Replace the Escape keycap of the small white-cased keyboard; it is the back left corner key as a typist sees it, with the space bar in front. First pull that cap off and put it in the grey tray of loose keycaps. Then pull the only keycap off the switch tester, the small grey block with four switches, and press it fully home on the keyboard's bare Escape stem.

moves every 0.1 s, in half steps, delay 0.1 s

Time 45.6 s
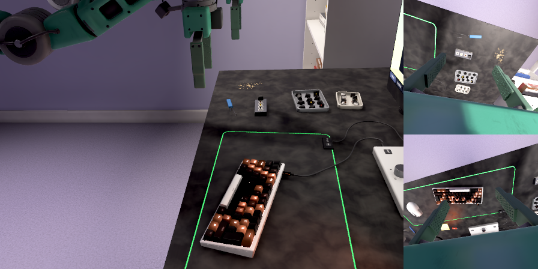C529 R495573446500600500513500599104e407546449 L520578546500600500513500599104e431545562

hold
B500502494
B499507480
B498514462
B498519447
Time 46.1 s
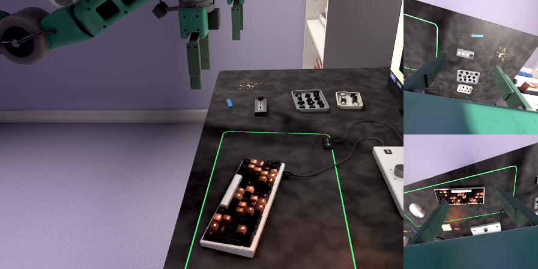C529 R493573445500600500516500599104e406546450 L521578544500600500516500599104e433545562

B498522438
B498522438
B498519446
B499514460
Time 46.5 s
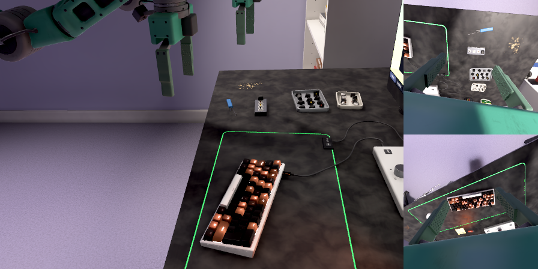C529 R480573437500600500534500594104e397546457 L526578530500600500534500594104e441544563

B499507479
hold
hold
hold
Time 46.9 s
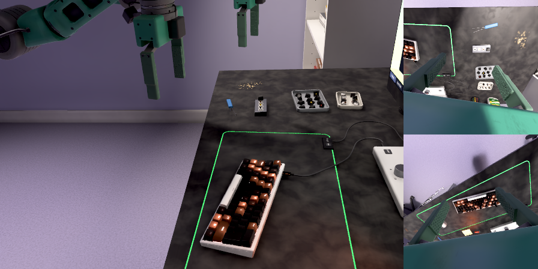C529 R476573435500600500539500592104e393546461 L527578525500600500539500592104e446544563

hold
hold
R507498497500490500494 L502498484500508500460
R515498494500480500500 L504496468500518500460
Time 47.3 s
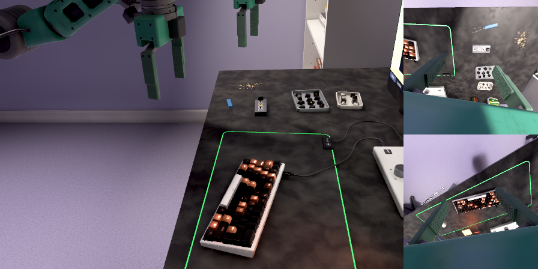C529 R476573435500600500538500592104e393546461 L527578525500600500539500592104e445545563

R526496489497472499500 L506492449501528497460
R529496487497466499500 L506490439501536497500
R531494487497462499500 L506490432501538497500
R531492487497460499500 L507488431499538498460
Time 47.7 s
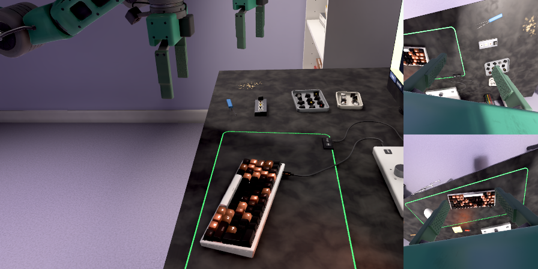C529 R481572433500600499518501598099e397544460 L528576515501600501557499582099e448543560

R531494487497460499500 L506490434499538498460
R532494488499460498500 L507490436501538497460
R531494487499462498500 L506490434501538497460
R531494487497462497500 L507490431501538497460
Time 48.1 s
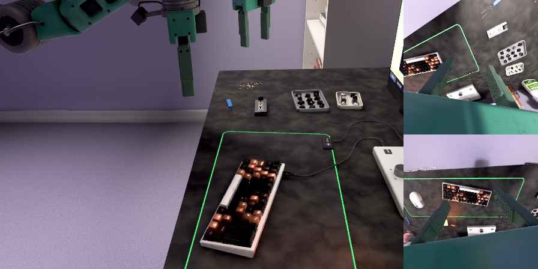C529 R488571431501600498490502600098e402542458 L529574502502600501577497564064e452540553

R531496487497462497500 L508490433499538498460
R532494488497460499500 L506490434499538498468
R531494487497460499500 L506490434499538498500e517476464
R531494487497462499500e512494497 L508490433500536496500e515472465
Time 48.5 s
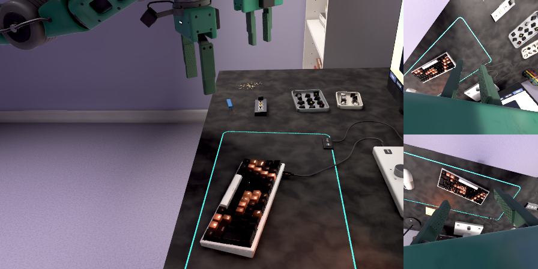C529 R494570428503600497464504593098e407540457 L530572488504600500591496541028e457536546

R531496487497462499500e527492491 L506490434500536496500
R532496488497462499500e525484492 L506492432501538497500e507488480
R534492488499460498500 L507490431499538498500
R532494488499460498500 L507490431499538498500
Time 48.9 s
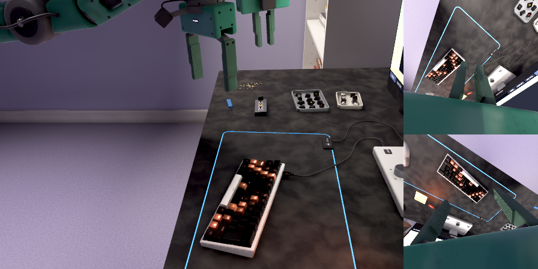C529 R501569425504600496440506580098e412537455 L532571475506600500599494516018e460530538

R531494487497462499500 L508490433501538497500
R532494488497462499500 L506490434501538497500
R531494487497462499500 L506488434501538497500e515472459
R531494487497462499500 L506490434499536498500e517480458
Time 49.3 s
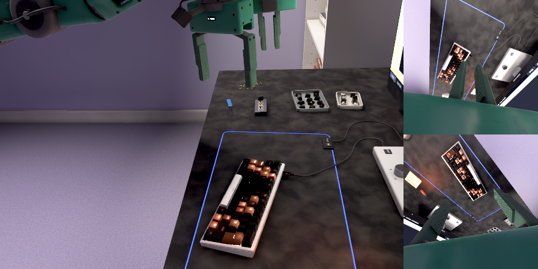C529 R507568423506600496421507560098e417534453 L533569461507600499599493490018e464524530

R528496488497466499500e518484492 L504492439499534498500e514478461
R523494492499472498500 L505490450499528498500
R517496495499478498500 L504492463499520498500
R511500495499484498500 L502500475499514498500
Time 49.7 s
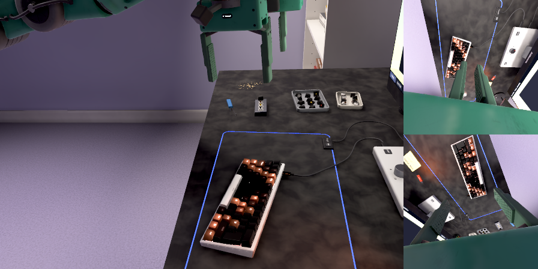C529 R512567421507600497409508541098e421530451 L534567450507600497594492468018e467518522

L502500488e501498493
Le502504495
L500500500500500500500
hold
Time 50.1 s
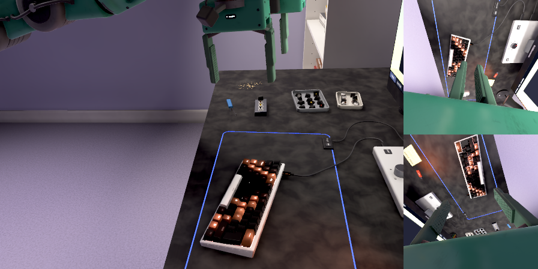C529 R513567420508600497407509536098e422530451 L534567447508600497593491464018e467516520

R502500499
hold
hold
R500502500 L500502500
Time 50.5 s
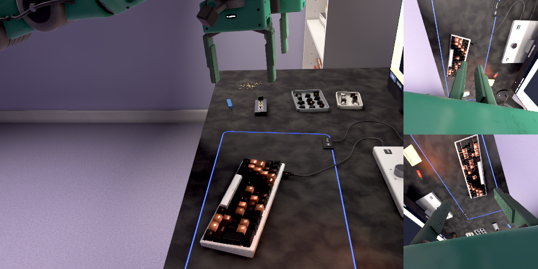C529 R513567420508600497407509536098e422530451 L534567447508600497593491464018e467516520

R500510500 L500510500
R500522500e502524499 L500520500e500524500
R498532501e502538499 L500532500e502536499
R498544501e502548499 L498544501e500548500
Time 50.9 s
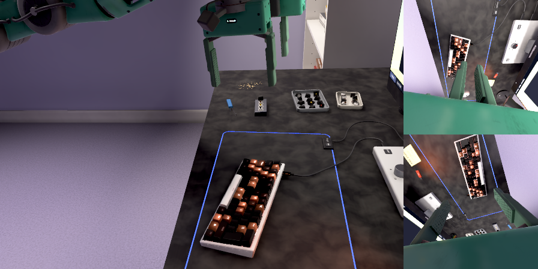C529 R514570420508600497407509536098e422532451 L534569447508600497593491464018e467518520

R500548500e500548500 L500548500e500550500
R500560500e500554500 L500558500e500556500
R500560500e500556500 L500560500e500554500
R500556500e500554500 L500556500e500552500
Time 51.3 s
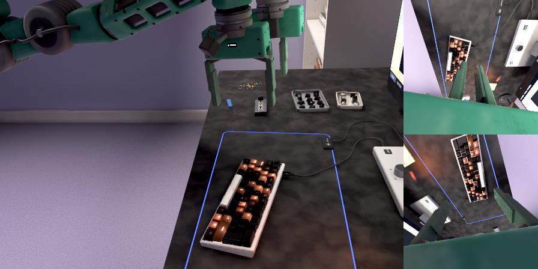C529 R513581420508600497407509536098e422542451 L534580447508600497593491464018e467529520

R500548500e502550499 L500552500e500550500
R500546500e500546500 L500546500e500548500
R500546500e500546500 L500548500e500548500
R500550500e500548500 L500548500e500548500
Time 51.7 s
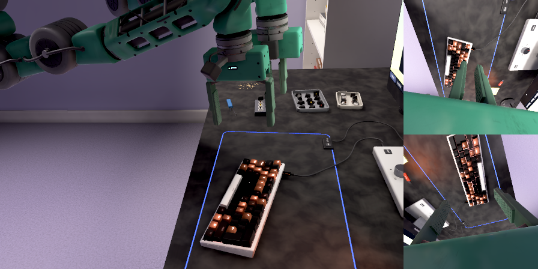C529 R513591420508600497407509536098e422552451 L534590447508600497593491464018e467539520

R500548500e502548499 L500548500e500548500
R500548500e502546499 L500546500e500548500
R500544500e502546499 L500544500e500546500
R500544500e502546499 L500544500e500546500
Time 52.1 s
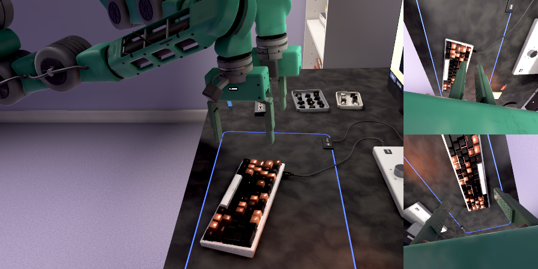C529 R513601420508600497407509536098e422562451 L534600447508600497593491464018e467548520

R500548500e500548500 L500548500e500548500
R500548500e500546500 L500548500e500548500
R500546500e500546500 L500546500e500546500
R500544500e502544499 L500544500e500544500
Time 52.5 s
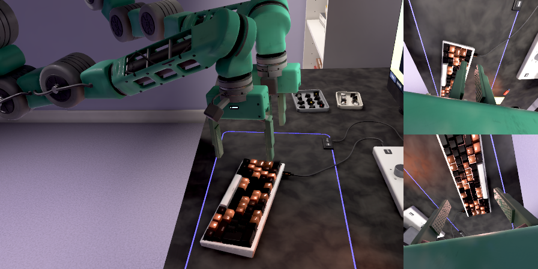C529 R513610420508600497407509536098e422572451 L534609447508600497593491464018e467558520

R500542500e502542499 L500544500e500542500
R500540500e500540500 L500542500e500540500
R500534500e502536499 L500536500e500536500
R500526500e502532499 L500526500e500532500
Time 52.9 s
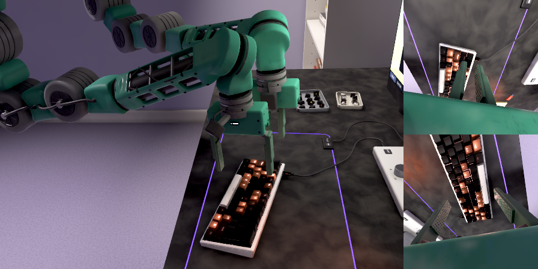C529 R513618420508600497407509536098e422580451 L534618447508600497593491464018e467566520

R500516500e502520499 L500514500e501522497
Re500510500 Le500508500
hold
hold
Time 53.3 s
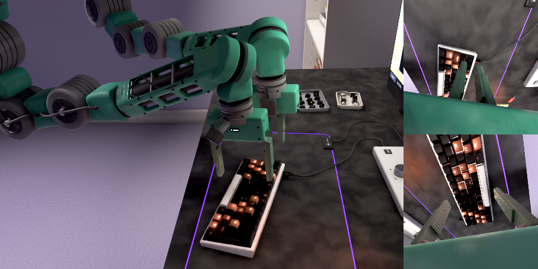C529 R513621420508600497407509536098e422585451 L534620447508600497593491464018e467571520

R500502500
hold
R500502500 L502502499
R500510496 L503510497
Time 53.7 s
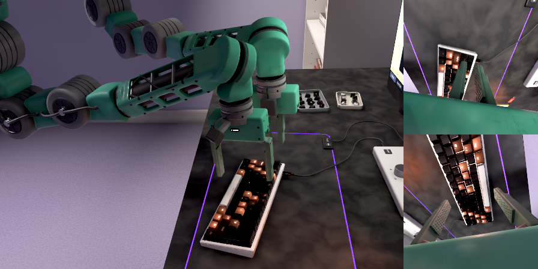C529 R513621420508600497407509536098e422585451 L534621447508600497593491464018e467571520

R501518493 L501518493
R501518493 L501518493
R502512495 L501512493
L503506497
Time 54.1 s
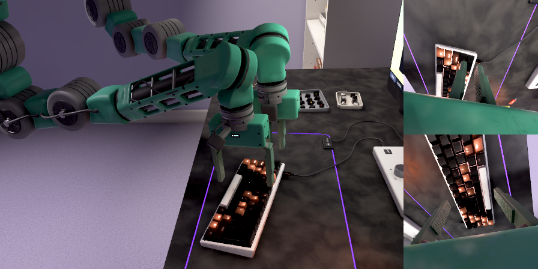C529 R514624419508600497407509536098e422586450 L535623446508600497593491464018e468571519

hold
R500500500
hold
hold
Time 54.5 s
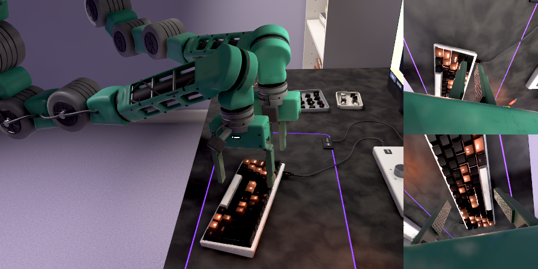C529 R514624419508600497407509536098e422586450 L535624446508600497593491464018e468571519

R500518500 L500514500
R501534502501500502500 L502526499
R501544502 L501536502
R502538499 L503530501
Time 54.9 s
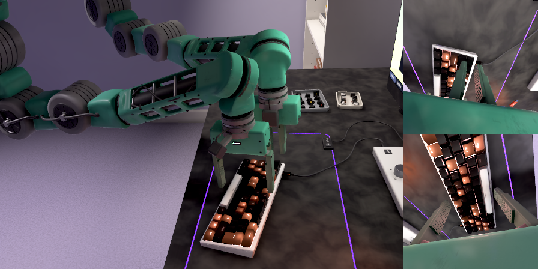C529 R514629419507600497407508536098e422588450 L535627446508600497593491464018e468572519

R502532499 L503526501
R499524498 L502516499
R498516501 L500510500
R496516502 L500506500
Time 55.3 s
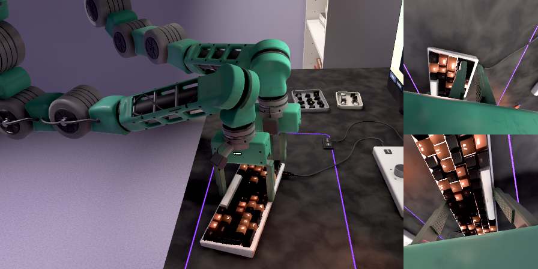C529 R514634419508600497407509536098e422591451 L535632446508600497593491464018e468574519

R494518502
hold
L498502501
hold
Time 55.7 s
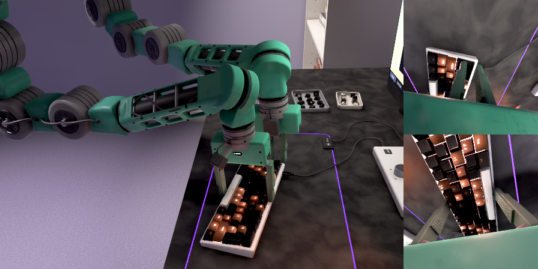C529 R514634419508600497407509536097e421591451 L536632446508600497593491464018e468575519

hold
hold
hold
hold
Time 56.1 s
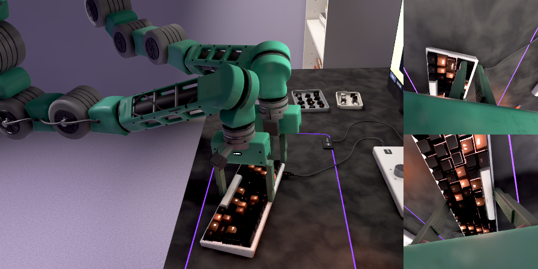C529 R514634419508600497407509536097e421591451 L536632446508600497593491464018e468575519

L497500503
hold
hold
hold
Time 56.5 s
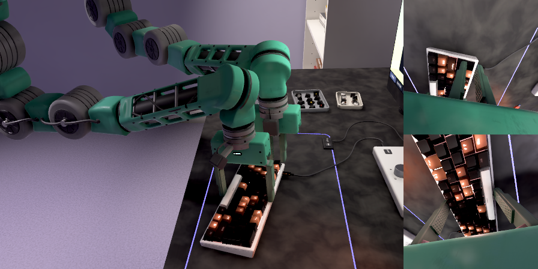C529 R514634419508600497407509536097e421591451 L535632446508600497593491464018e468575519

L498504501
L498508501
L498510501
L498508501
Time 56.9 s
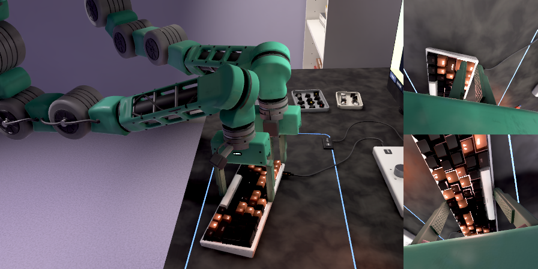C529 R514634419508600497407509536097e421591451 L535633446508600497593491464018e468575519

hold
hold
hold
hold
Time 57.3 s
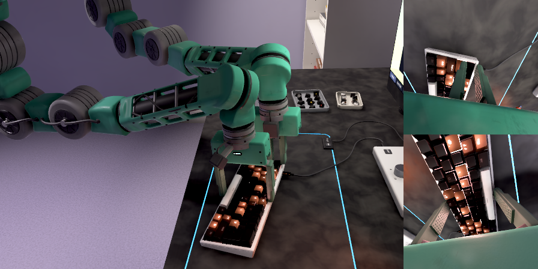C529 R514634419508600497407509536097e421591451 L536634446508600497593491464018e468575519

hold
L496504502
L498504501500500500482
hold
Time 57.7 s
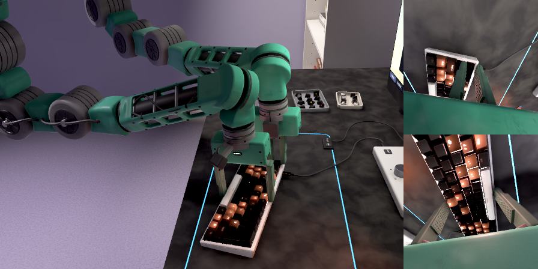C529 R514634419508600497407509536097e421591451 L536634446508600497593491464018e468576519

hold
L496502502
hold
hold
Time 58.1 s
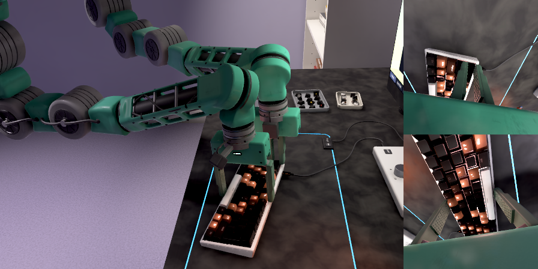C529 R514634419508600497407509536098e421591451 L535634446508600497593492464014e468576519

hold
hold
hold
hold
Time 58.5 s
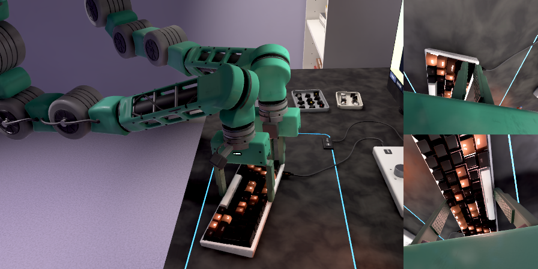C529 R514634419508600497407509536098e421591451 L535634446508600497593491464013e468576519

hold
R494524502 L500498500
R493528503 L498496501
R490534502 L498494501
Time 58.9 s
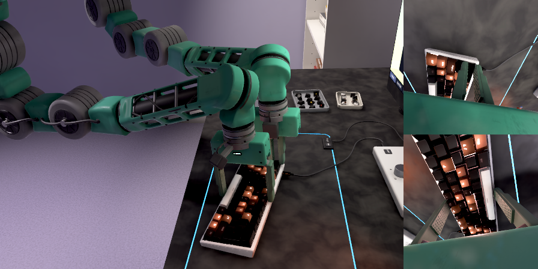C529 R514634419508600497407509536098e421591451 L535634446508600497593492464013e468576519

R488538503
R488540503 L498492501
R488544503
L498490501
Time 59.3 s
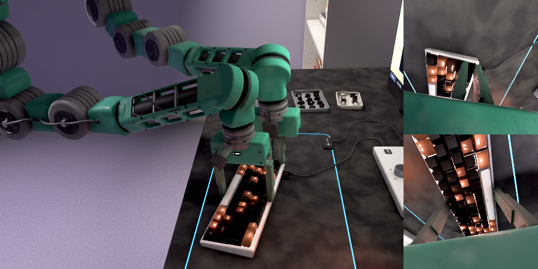C529 R514634419508600497407509536097e421591451 L535634446508600497593492464013e468576519

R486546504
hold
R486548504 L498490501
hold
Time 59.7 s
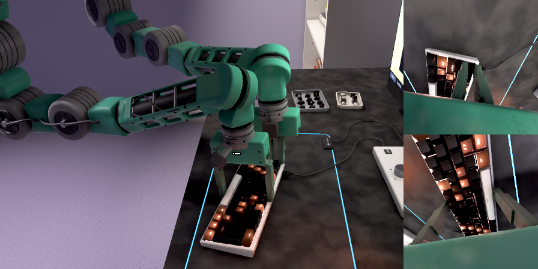C529 R514634419509600497407510536097e421592451 L535634446508600497593492464013e468576519

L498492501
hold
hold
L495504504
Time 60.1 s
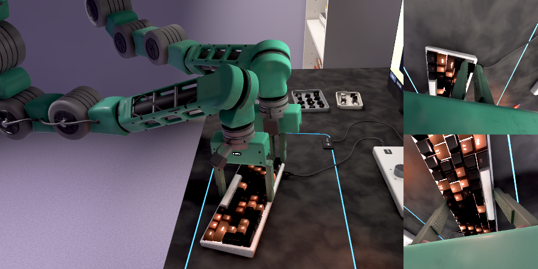C529 R514634419508600497407509536097e421591451 L536632445509600496593491464014e468575519

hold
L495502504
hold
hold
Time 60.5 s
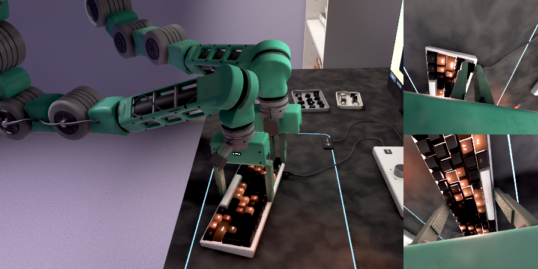C529 R514634419508600497407509536097e421592451 L536632445508600497593491464015e468575519

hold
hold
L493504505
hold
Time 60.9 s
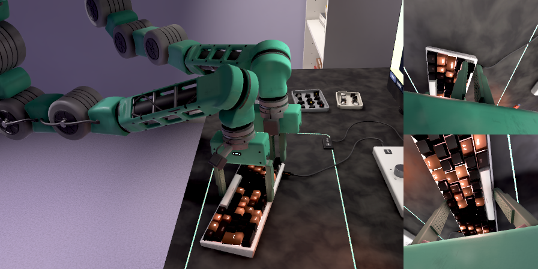C529 R514634419508600497407509536097e421592451 L536632445508600497593491464014e468575519

hold
hold
R491536504 L496486506
R494524502 L498472512
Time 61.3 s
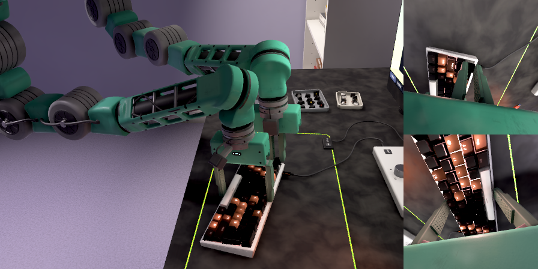C529 R514634419508600497407509536097e421592451 L535632446508600497593491464013e468576519

R498510501 L508464529
R502494499 L517468549
R503468501 L527474567501500502500
R505442507 L532484573502500504500
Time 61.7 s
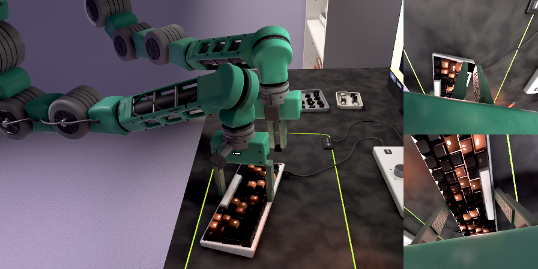C529 R514633419507600497407508536098e422591451 L537625452508600497593491464013e468576522

R509424531 L536494578
R514428562500498500500 L534500579
R518452592504496498500 L533502582502500504500
R522480611508494499460 L533502582
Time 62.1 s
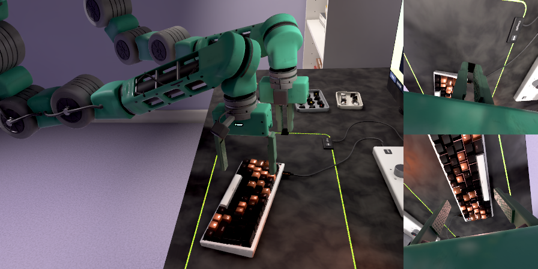C529 R516619427508600497407509536098e424585452 L544624468507600497593493464013e470579530

R522504617510492498460 L537500580
R523508619510492498460 L534502579503500501500
R522512617510492498500 L534502579503500503500
R523510619512492497500 L534502579
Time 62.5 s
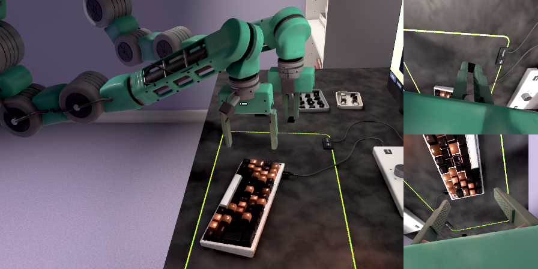C529 R520619450509599504405508531098e425586459 L551624484505600498593495464013e472581537

R524510616512492497460 L537500580501500502500
R522510617512492497460 L535500581501500502500
R522510617512492497460 L532502580502500504500
R522510617512492497460 L534502579
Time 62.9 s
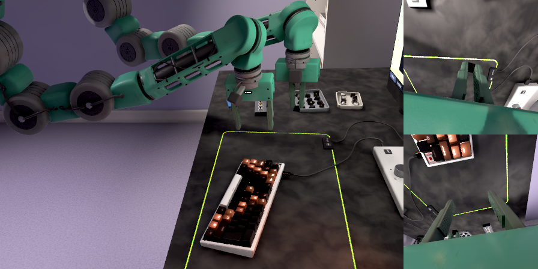C529 R525621474511599512404507527068e428588466 L558624500503600499593497463013e475582544

R524510616512492497460 L534500579
R525510618509490496500 L535498581501500502500
R522510617509492496500 L534502579
R522510617512492497500 L536502578501500502500
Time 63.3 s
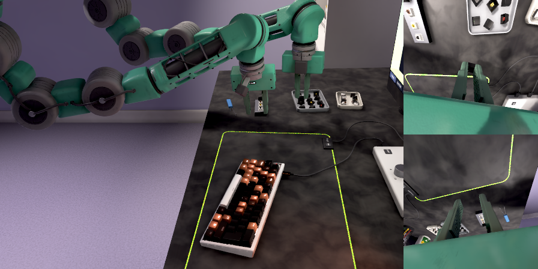C529 R530623497511597519402507521032e432589474 L565624516501600499593499463013e478581551

R522510617512492497500 L534506579501500502500
R522508612512492497500 L532510575501500502500
R520508602509492496500 L529518566
R518508586507494497500 L523528553
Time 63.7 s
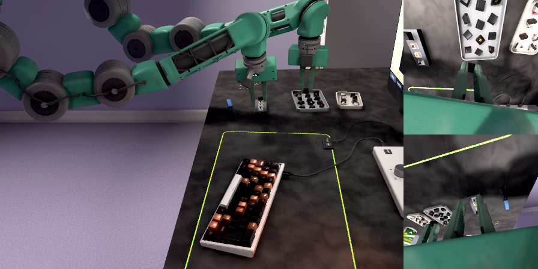C529 R534624521512596527402507516023e437587482 L572625532500600500593500463013e482580557

R512506564506496498500 L513530531
R507504543506498498500 L506528513
R504502520 L500516500
L499508498
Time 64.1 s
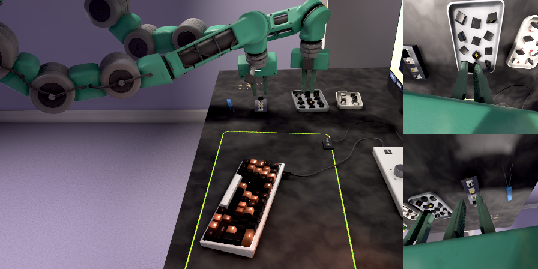C529 R536625533512594531401508514023e440584487 L575630537500600500593500463013e484581560

hold
Re499478498
hold
Re500480500
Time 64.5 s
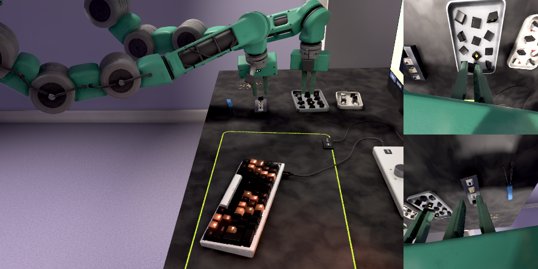C529 R537626533512594531401509514023e440583487 L575631537500600500593500463013e484582560

Re500484500
Re500484500
hold
hold
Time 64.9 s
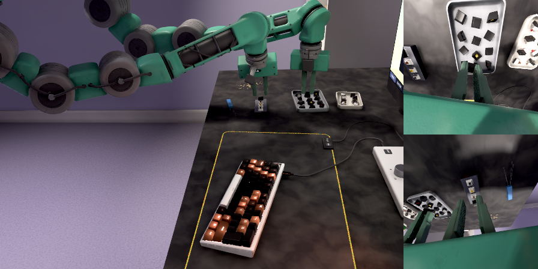C529 R537626533512594531401508514023e439583487 L575631537500600500593500463013e484582560

hold
hold
L504498498
L505498496
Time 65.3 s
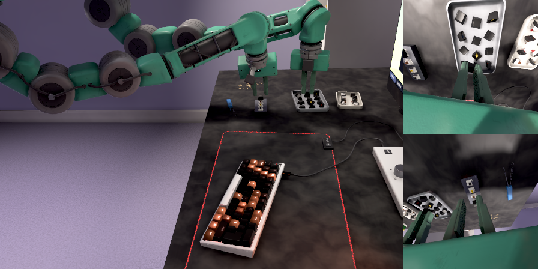C529 R537626533512594531401508514023e439583487 L575631537500600500593500463013e484582560

hold
hold
hold
L495516504
